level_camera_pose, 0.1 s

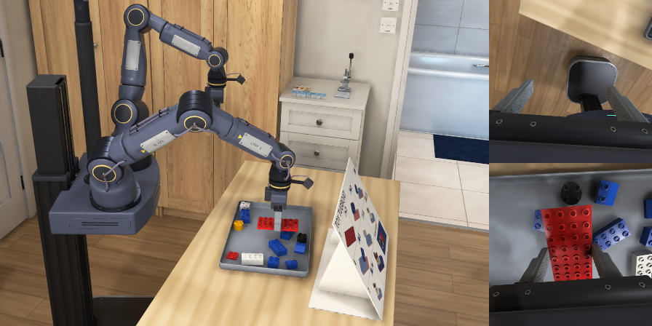R 128 912 1547, 0 100 0, -9 0 -100, 63. L -84 729 1985, 0 100 0, 2 0 -100, 110. Camera 1798, 1 42 91, 100 -2 0
R532728637500600500491500400063 L479682746500600500502500400110

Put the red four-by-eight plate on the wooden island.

R528728623500600500489500401053
